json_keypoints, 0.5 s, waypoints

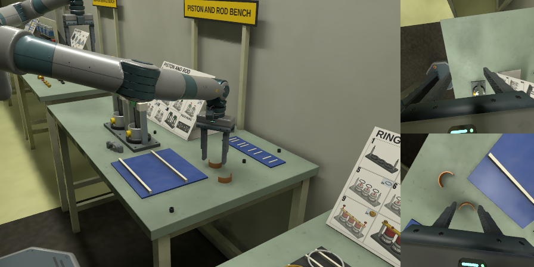R 703 -442 37, 0 0 -100, -52 85 0, 66. L 501 378 329, 0 0 -100, 100 3 0, 100. Base. Camera 18 -1355 604, 52 76 -38, 83 -56 1
{"right": {"points": [703.8, -442.1, 157.0, 725.6, -478.7, 36.8, 680.9, -405.0, 37.1]}, "left": {"points": [501.3, 378.7, 448.8, 560.9, 380.1, 328.7, 441.2, 376.8, 328.9]}, "base": [0.0, 0.0, 0.000]}

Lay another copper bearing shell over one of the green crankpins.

{"right": {"points": [703.1, -441.8, 149.5, 714.9, -461.5, 29.4, 691.2, -421.8, 29.5]}, "left": {"points": [500.4, 378.6, 448.9, 560.5, 380.0, 329.1, 440.9, 377.3, 328.7]}, "base": [-0.5, 0.7, 0.000]}
